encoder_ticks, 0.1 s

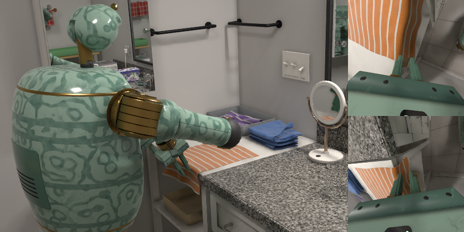R joints 75 7 -98 108 82 -121 65, 412 16 883, 46 -8 -88, -87 18 -47, 18. L joints 13 -6 5 122 51 -128 121, 463 210 878, 44 -16 -88, -87 17 -47, 18. Torso joints 334. Base. Camera -528 -1093 1508, 61 74 -28, 76 -65 -7
2901,2133,938,3276,2978,670,2783,18,2201,1975,2101,3438,2627,590,3420,18,334,0,0,2048

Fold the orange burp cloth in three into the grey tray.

2900,2133,938,3276,2978,670,2783,18,2200,1974,2102,3440,2629,588,3421,18,334,0,0,2048
